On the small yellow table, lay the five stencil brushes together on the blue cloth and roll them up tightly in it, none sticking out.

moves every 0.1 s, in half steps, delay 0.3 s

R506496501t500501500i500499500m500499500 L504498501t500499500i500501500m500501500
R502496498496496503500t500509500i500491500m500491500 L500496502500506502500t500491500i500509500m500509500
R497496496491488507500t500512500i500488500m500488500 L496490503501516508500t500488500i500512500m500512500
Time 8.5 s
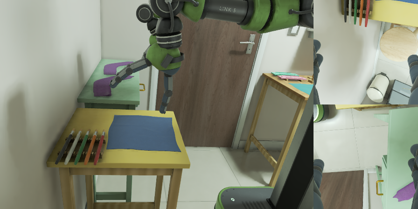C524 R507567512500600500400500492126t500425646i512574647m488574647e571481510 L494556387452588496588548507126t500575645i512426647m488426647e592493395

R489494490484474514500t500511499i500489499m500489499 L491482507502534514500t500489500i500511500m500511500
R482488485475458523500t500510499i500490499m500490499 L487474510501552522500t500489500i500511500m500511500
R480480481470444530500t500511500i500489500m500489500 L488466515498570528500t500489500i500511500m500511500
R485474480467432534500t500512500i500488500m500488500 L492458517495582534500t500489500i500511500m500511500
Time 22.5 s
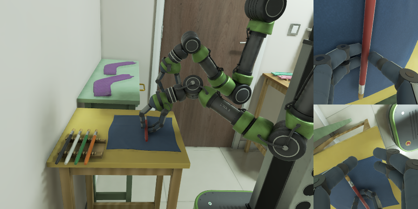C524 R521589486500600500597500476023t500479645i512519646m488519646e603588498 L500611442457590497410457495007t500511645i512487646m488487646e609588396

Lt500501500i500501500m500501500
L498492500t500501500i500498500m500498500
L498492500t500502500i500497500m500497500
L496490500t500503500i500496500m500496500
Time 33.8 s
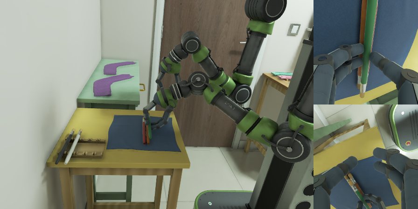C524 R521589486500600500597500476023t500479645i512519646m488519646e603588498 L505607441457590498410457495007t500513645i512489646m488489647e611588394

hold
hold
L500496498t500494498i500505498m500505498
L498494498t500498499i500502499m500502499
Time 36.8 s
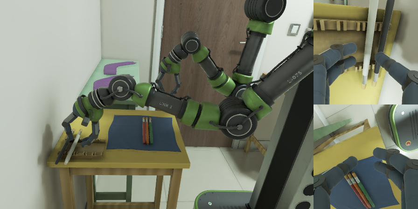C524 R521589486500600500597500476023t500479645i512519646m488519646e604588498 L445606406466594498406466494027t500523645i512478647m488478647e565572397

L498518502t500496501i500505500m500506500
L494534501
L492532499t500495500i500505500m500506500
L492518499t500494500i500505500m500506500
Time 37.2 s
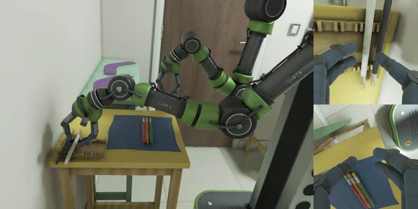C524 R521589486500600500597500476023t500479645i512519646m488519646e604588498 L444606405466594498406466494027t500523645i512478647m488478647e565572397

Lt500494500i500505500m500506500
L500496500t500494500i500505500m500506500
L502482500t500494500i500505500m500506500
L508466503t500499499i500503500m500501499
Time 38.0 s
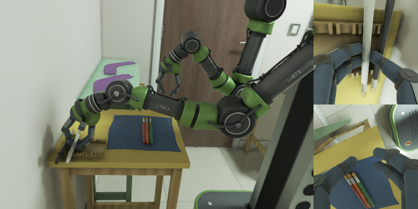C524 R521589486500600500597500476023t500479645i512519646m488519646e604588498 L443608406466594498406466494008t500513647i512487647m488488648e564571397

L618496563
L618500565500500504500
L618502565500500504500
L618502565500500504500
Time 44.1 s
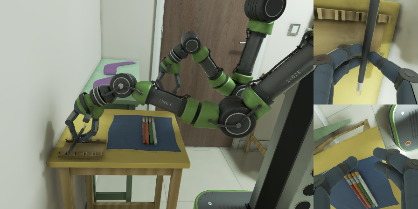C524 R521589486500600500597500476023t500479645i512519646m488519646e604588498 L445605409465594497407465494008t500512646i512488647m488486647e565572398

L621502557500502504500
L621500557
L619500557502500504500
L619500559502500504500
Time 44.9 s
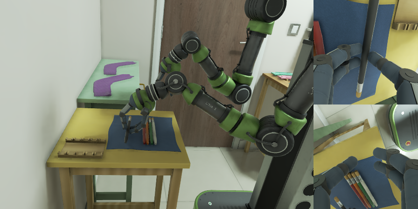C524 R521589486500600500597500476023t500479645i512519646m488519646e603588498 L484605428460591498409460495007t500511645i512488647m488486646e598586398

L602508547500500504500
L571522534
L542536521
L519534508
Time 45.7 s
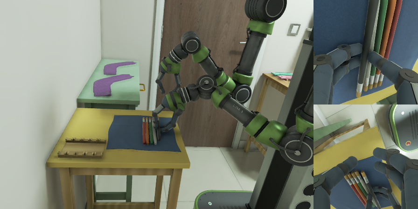C524 R521589486500600500597500476023t500479645i512519646m488519646e603588498 L512610442456590497410456495007t500511645i512488647m488486646e617588391

R503508486500496500500 L500498500t500494498i500506498m500505498
R505520472500494500500 L498496500t500498499i500502499m500502499
R504528462500492500500 L498494500t500501500i500499500m500499500
R504530458500490500500 L498492500t500502500i500498500m500498500
R505530456500490500500 L498490500t500503500i500497500m500497500
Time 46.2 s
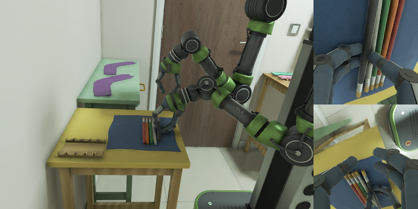C524 R521590486500600500597500476023t500479645i512519646m488519646e604588498 L512611442457590497410456495007t500511645i512488647m488486646e617588391

R505530456500490500500 L496488500t500504500i500496500m500496500
R504530460500490500500 L494478499t500507500i500494500m500495500
R504530462500492500500 L497470494i500496500m500497500
R503532468500494500500 L504470466501498494500t500504500
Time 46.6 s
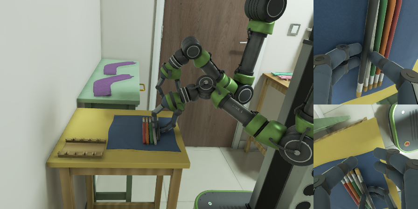C524 R521595479500600500598500481023t500479645i512519646m488519646e606588498 L512610442457590497410456495012t500514645i512485647m488484646e616588391

R503534472 L515478435501494486500
R503536476 L528490421505490474500
R502534478 L538498422506486464500
R503524486 L544502426506484458500
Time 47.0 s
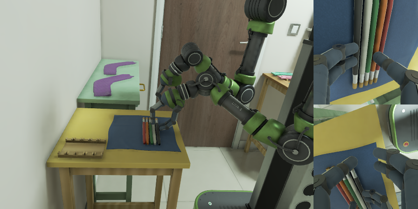C524 R522600473500600500599500486023t500479645i512519646m488519646e608588498 L511606441457590497410457495023t500520645i512480647m488480646e615588392

L546504430505482456500
R502504498 L545504432505482454500
L543502436505484456500
L531500453505488468500
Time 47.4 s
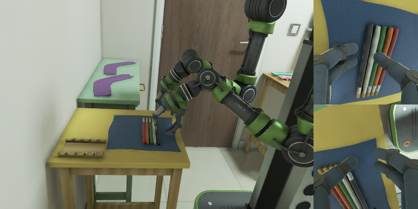C524 R522605470500600500599500486023t500479645i512519646m488519646e609588499 L515605429471596498405471489023t500521645i512480647m488480646e617588390

hold
hold
hold
hold
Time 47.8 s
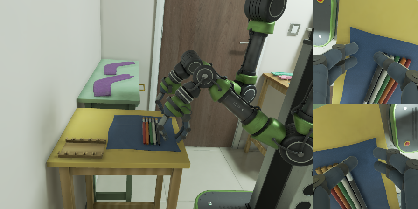C524 R522606469500600500599500487023t500479645i512519646m488519646e610588499 L523606418495600499402495479023t500521645i512480647m488480646e614588391

R502500500500498500500
hold
hold
hold
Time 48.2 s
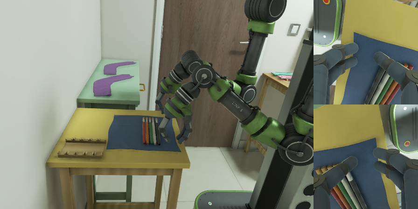C524 R522606469500600500599500487023t500479645i512519646m488519646e610588499 L524606416500600500403500477023t500521645i512480647m488480646e614588391

hold
R500498500
hold
hold
R500498500
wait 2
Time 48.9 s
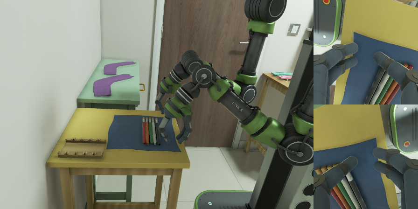C524 R522606469500600500599500487023t500479645i512519646m488519646e610588499 L524606416500600500403500477023t500521645i512480647m488480646e613588392

hold
R494518499 L494518499
R486536499 L486536499
R486540499 L488540499
R492530499 L492530499
hold
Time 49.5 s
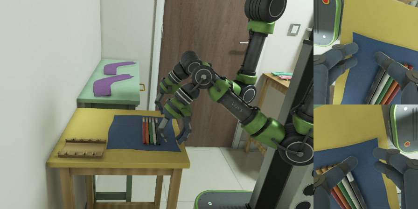C524 R521608469501600500599500487023t500479645i512519646m488519646e610588499 L524607416500600500403500477023t500521645i512480647m488480646e614588391

L502506500
hold
hold
Li500499500
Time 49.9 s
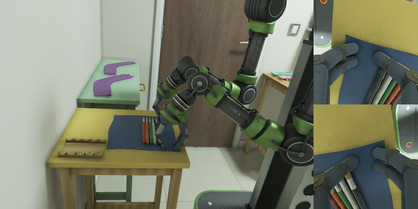C524 R520612469501600500599499487023t500479645i512519646m488519646e610588499 L522612416500600500403500477023t500521645i512480647m488480646e614588391

hold
R498502500t500505500i500496500m500496500 L498502500t500495500i500505500m500504500
R492502499 L492502499
R488504499t500505500i500496500m500496500 L488504499t500495500m500504500
R486504499t500505500i500496500m500496500 L486504499t500495500i500505500m500504500
R488504499t500504500i500496500m500496500 L488504501t500496500i500505500m500504500
R490502499t500504500i500496500m500496500 L488502501t500496500m500504500
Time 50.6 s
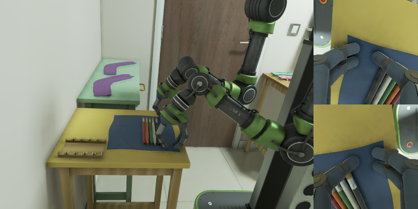C524 R519612469500600500599500487020t500481645i512518646m488518646e610588499 L522612416500600500403500477020t500519645i512482647m488482646e614588391

R492502499t500503500i500496500m500496500 L490502499t500496500i500504500m500504500
R494502499t500503501i500496501m500496501 L492502499t500497501i500504501m500504501
R494502499t500503501i500496501m500496501 L494502499t500497501i500504501m500504501
Rt500503501i500496500m500495500 Lt500497500i500504500m500504500
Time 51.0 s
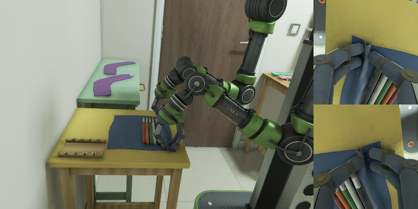C524 R517612469500600500599500487007t500489645i512513646m488513646e608588498 L520612416500600500403500477006t500511645i512489646m488487646e612588392

Rt500505500i500494500m500494500 Lt500495500i500505500m500505500
R498502502t500505500i500494500m500494500 L498502500t500495500i500506500m500506500
R496496502t500505500i500495500m500494500 L496498500t500499500i500501500
R494492501t500500499i500493499m500497499 L492492499t500500499m500507499
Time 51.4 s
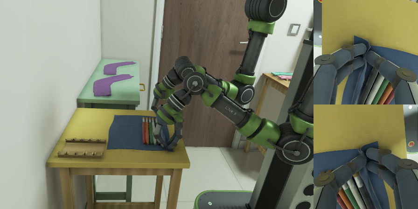C524 R516612469500600500599500487000t500493645i512509647m488508647e607588498 L519612416500600500403500477000t500507645i512492647m488491647e611588392

R488486501t500514493i500488495m500487494 L486486499t500491496i500508497m500507497
R482476500t500526484i500479488m500478488 L480476498t500478488i500518491m500516491
R482476500t500535476i500473483m500471483 L482474498t500468479i500525486m500524485
Lt500467477i500527484m500526484
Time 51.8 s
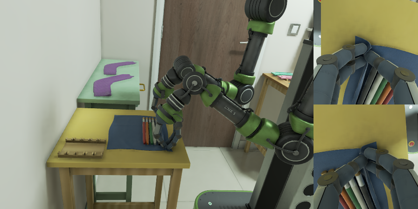C524 R515612469500600500599500487000t500494647i512506648m488506649e606588498 L518612416500600500403500477000t500507647i512493648m488494648e610588393

Rt500532477
R500496500
hold
hold
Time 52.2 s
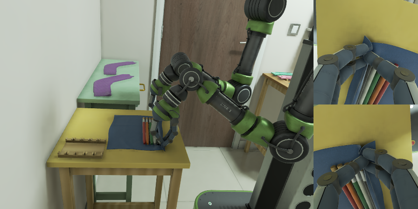C524 R512609468500600500599500487000t500496645i512504647m488504647e602588496 L515609416500600500403500477000t500505645i512495647m488495647e607587394

hold
hold
hold
R486484501 L486484499
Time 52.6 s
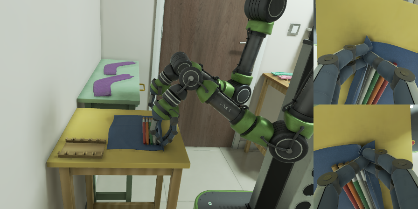C524 R512608468500600500599500487000t500496645i512504647m488504647e602588496 L515608416500600500403500477000t500505645i512495647m488495647e606587394

R468472501 L468472499
R450466501 L448466497
R440470500 L438470496
R434478499 L434476495
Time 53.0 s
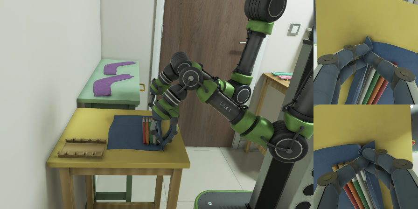C524 R511608468500600500599500487000t500496645i512504647m488504647e601587496 L514608416500600500403500477000t500505645i512495647m488495647e606587394

R432484497 L432484495
R432492497 L430492495
R430500499 L430500495
R432506499 L432506497
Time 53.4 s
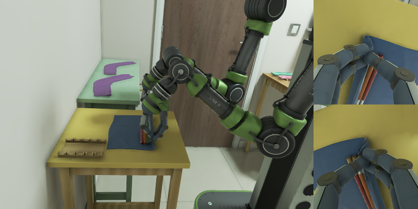C524 R504603468501600500599499487000t500496645i512504647m488504647e592586493 L506604416500600500403500477000t500505645i512495647m488495647e596585397

R436512497 L434512497
R444518498 L442518496
R454522499 L452522497
R474526499 L474526497
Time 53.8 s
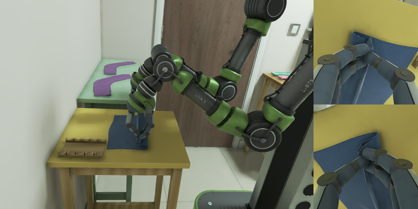C524 R492603468501600500599499487000t500496645i512504647m488504647e582583490 L495603415501600500403501477000t500505645i512495647m488495647e586582398

R492526501 L492526499
R502520500 L502520498
hold
R504504500 L504504498
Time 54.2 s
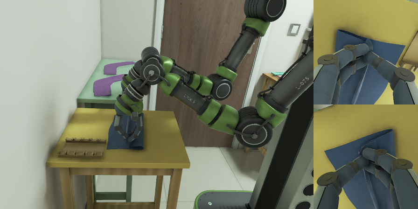C524 R482606467501600500599499487000t500496645i512504647m488504647e577581489 L485606415501600500403501477000t500505645i512495647m488495647e580580399

hold
hold
hold
R500498502t500532478m500473484 L500498500i500526485
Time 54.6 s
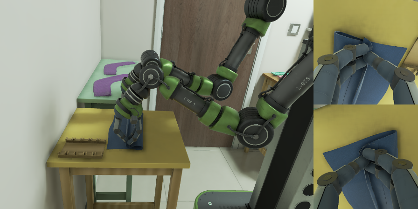C524 R482609467501600500599500487000t500496645i512504647m488504647e577581489 L485609415500600500403500477000t500505645i512495647m488495647e581580399

Rt500523485i500482489m500481489 L498498500t500477485i500518490m500517490
R498498502t500503495i500499496m500499496 L496498500t500497496i500501497m500500497
R496496500t500486500i500513499m500513499 L496496498t500513500i500487500m500487500
R496490500t500482501i500516500m500516500 L496490498t500517501i500484501m500484501
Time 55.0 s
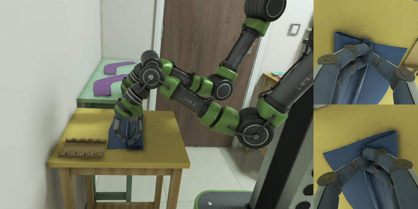C524 R482609467500600500599500487000t500496645i512504647m488504647e577581489 L485609414500600500403500477000t500505645i512495647m488495647e581580399

R494482499500504502500t500482502i500516501m500516501 L494482499500498500500t500517502i500484501m500485501
R486478499500516502500t500492501i500507501m500508501 L486478501500486500500t500508500i500493500m500493500
R478476498500530500500t500499500m500502500 L478476500500470502500t500501500m500499500
R466484498500540500500 L468484499500458500500i500501500
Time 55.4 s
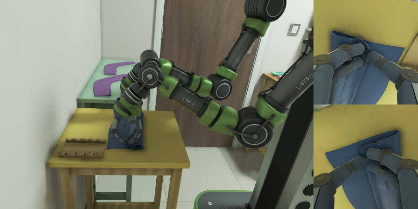C524 R481608467500600500599500487011t500485645i512513646m488513646e577581489 L484608414500600500403500477011t500515645i512486646m488486646e580580399

R460494500500546500500i500499500 L460494498498452500500
R454504501500548500500 L456504497498452500500
R456508501500548500500 L456508497498454502500
R468506501500534502500 L470506497500468502500
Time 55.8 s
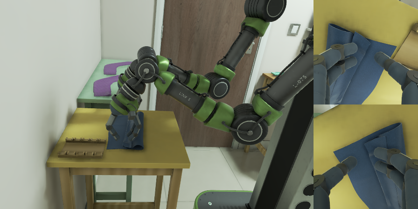C524 R478605467500600500597500474026t500478645i512521647m488521647e572578487 L480605414500600500407500464025t500522645i512479646m488480647e576578400

L484502498500482502500
hold
hold
hold
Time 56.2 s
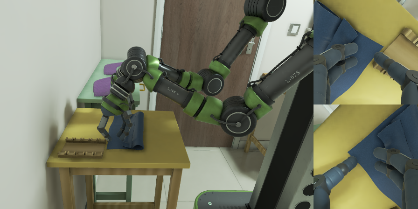C524 R470606467500600500587500450025t500479645i512520647m488521647e565574484 L473606414500600500419500442024t500521645i512480646m488480647e568573403

hold
hold
R500518500 L504518498
R498536500 L504536496
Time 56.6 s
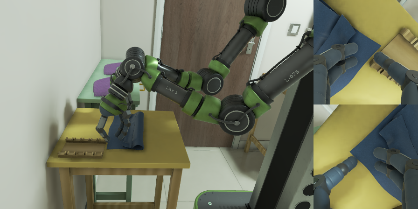C524 R470606467500600500585500448025t500479645i512520647m488521647e564574484 L472606414500600500420499439024t500521645i512480646m488480647e568573403

R500540502 L506540497
R500528502500500500500 L504530498
R502516500
L502506500
R502502500
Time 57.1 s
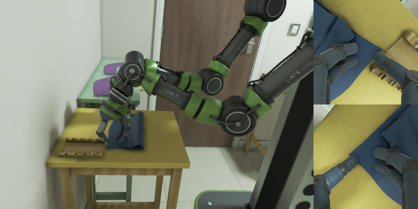C524 R469611467500600500585500448025t500479645i512520647m488521647e565574484 L473611413500600500420500440024t500521645i512480646m488480647e569573403

hold
hold
R506502497t500504500i500495500m500495500 L506502503t500495500i500504500m500505500
R513504493 L511504507
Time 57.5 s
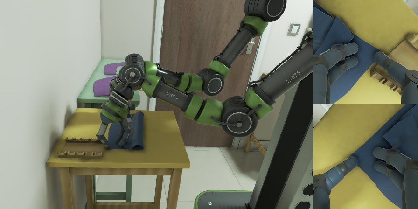C524 R469612467500600500585500448024t500479645i512520646m488521646e565574485 L473612413499600500420499440023t500521645i512480646m488480647e569574403

R515504492t500504500i500495500m500495500 L513504509t500495500i500504500m500505500
R515504492t500504500i500495500m500495500 L513504509t500495500i500504500m500505500
R513504493t500504500i500496500m500496500 L513502507500500498500t500496500i500504500m500504500
R513502493t500504500i500496500m500496500 L512502505t500496500i500504500m500504500
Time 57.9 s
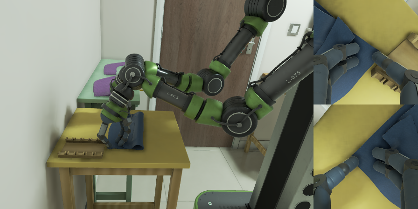C524 R470612467500600500585500448019t500481645i512517646m488518646e565574484 L473612414499600500420499440018t500518645i512483646m488483647e570574403

R511502495t500504500i500496500m500496500 L510502505t500496500i500504500m500504500
R511502495i500496501m500496501 L510502505t500496500i500504500m500504500
Rt500503501i500496501m500496501 Lt500496501i500504501m500504501
R508502497t500503500i500496500m500496500 L508502503t500496501i500504501m500504501
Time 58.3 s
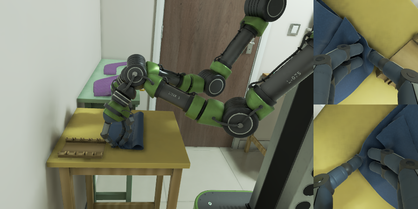C524 R471612466499600500585501448008t500486645i512511646m488512646e567575484 L475612415500600500420499440007t500513645i512488646m488489646e571574403

Rt500504500i500495500m500495500 Lt500496500i500504500m500505500
R506500499t500504500i500495500m500495500 L506500501t500494500i500506500m500506500
R506492499t500504500i500495500m500495500 L506494501t500499499m500506499
R508486499t500503500m500496500 L510488501t500497499i500504499m500503499
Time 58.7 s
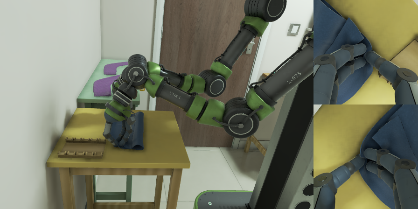C524 R472612465500600500585500448000t500490645i512506647m488507647e567575484 L476612415500600500420500440000t500508646i512492647m488494647e571575403

R512478499t500513494i500489495m500490495 L514480501t500484492i500512494m500513494
R518472500t500525485i500479488m500480489 L518472502t500472484i500520489m500521488
R524468501t500533477i500472482m500473483 L522468500t500465476i500526484m500528483
R528470503i500473483m500474484 L526468501
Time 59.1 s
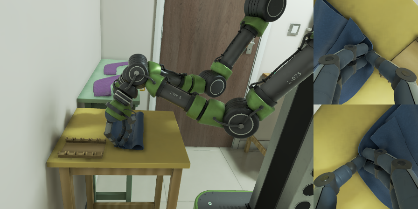C524 R473612465500600500585500448000t500491646i512504648m488503647e568576484 L476612416500600500420500440000t500509647i512495648m488495648e572575403

R520478502t500530480 L520478500
R512488501 L512488501
hold
hold
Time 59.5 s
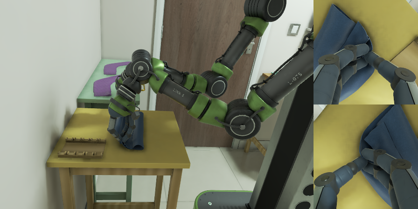C524 R476607465500600500585500448000t500494644i512503647m488502647e569577484 L479607416500600500420500440000t500507646i512496647m488497647e573576403

hold
R520488502500494500500 L524490501500508500500
R538480504500490500500 L546484501500514500500
R554480506500486500500 L562484501500520500500
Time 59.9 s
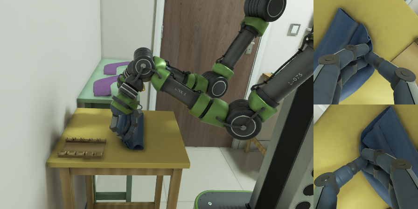C524 R477606465500600500585500448000t500494644i512503647m488502647e570577485 L481606416500600500420500440000t500507646i512496647m488497647e574576403

R560484504500484500500 L566492501500520500500
R558496504500484500500 L560502500500520500500
R554506504500484500500 L550510501500518500500
R546514505500484498500 L532510501
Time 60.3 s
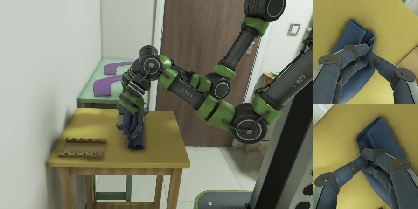C524 R483603466500600500588500453000t500494644i512503647m488502647e573579486 L487604416500600500416500446000t500507646i512496647m488497647e578579402

R538514504500486498500 L518506500500508500500
R526510503
hold
hold
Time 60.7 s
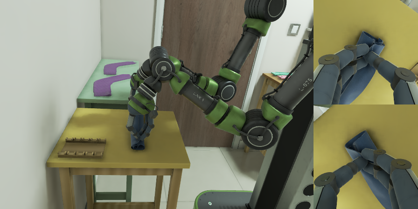C524 R492604466500600500592500461000t500494644i512502647m488502647e581582488 L495605416500600500411500454000t500507646i512496647m488497647e586582400

Ri500474484
hold
hold
R504500500m500475484 L504500500t500467478m500526484
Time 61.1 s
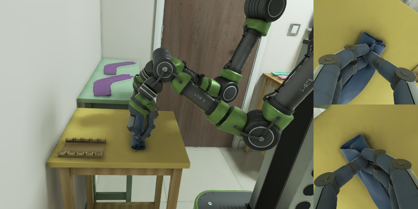C524 R494605467500600500593500464000t500494644i512502647m488502647e584583489 L495605416500600500411500455000t500507646i512496647m488497647e587583400

R506502501t500518489i500487491m500488491 L506502501t500479487i500513492m500514491
R510502501500496502500t500489500i500515500m500516500 L514502501500504500500t500509498i500486499m500486499
R516502500500490502500t500468502i500534501m500532501 L520502502500508500500t500533500i500466500m500467500
R522504500500488500500t500466503i500540501m500539501 L526504501500512500500t500535501i500466501m500467501
